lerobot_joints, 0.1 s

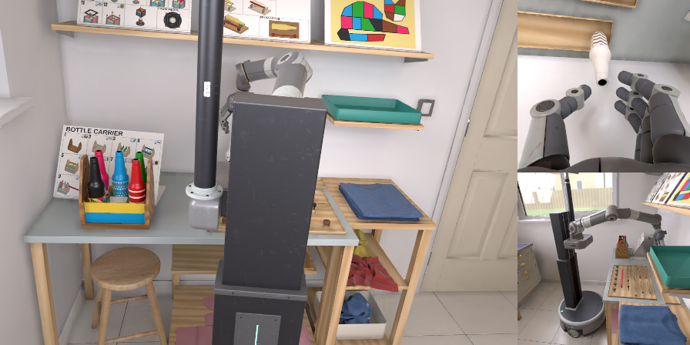R joints 15 67 53 58 -70 64 -86, 862 140 276, 32 14 -94, -18 98 9, 44, tips 0 -34 175, 30 32 178, 0 33 178, -30 33 178. Torso joints 846. Base. Camera -971 51 814, 92 -2 -38, 1 -100 9
{"j1.pos": 15.0, "j2.pos": 67.0, "j3.pos": 53.4, "j4.pos": 57.8, "j5.pos": -69.7, "j6.pos": 63.9, "j7.pos": -86.0, "grip.pos": 29, "thumb_x.pos": 0.0, "thumb_y.pos": -34.3, "thumb_z.pos": 175.4, "index_x.pos": 30.3, "index_y.pos": 32.5, "index_z.pos": 178.4, "middle_x.pos": 0.0, "middle_y.pos": 32.7, "middle_z.pos": 178.0, "ring_x.pos": -30.3, "ring_y.pos": 32.9, "ring_z.pos": 178.0, "t1.pos": 845.6, "forward.pos": 0.0, "left.pos": 0.0, "turn_left.pos": 0.0}

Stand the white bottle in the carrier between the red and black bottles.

{"j1.pos": 15.0, "j2.pos": 68.4, "j3.pos": 52.6, "j4.pos": 58.4, "j5.pos": -69.9, "j6.pos": 61.7, "j7.pos": -84.8, "grip.pos": 29, "thumb_x.pos": 0.0, "thumb_y.pos": -34.4, "thumb_z.pos": 175.3, "index_x.pos": 30.3, "index_y.pos": 33.1, "index_z.pos": 178.5, "middle_x.pos": 0.0, "middle_y.pos": 32.8, "middle_z.pos": 177.9, "ring_x.pos": -30.3, "ring_y.pos": 32.8, "ring_z.pos": 178.1, "t1.pos": 845.6, "forward.pos": 0.0, "left.pos": 0.0, "turn_left.pos": 0.0}
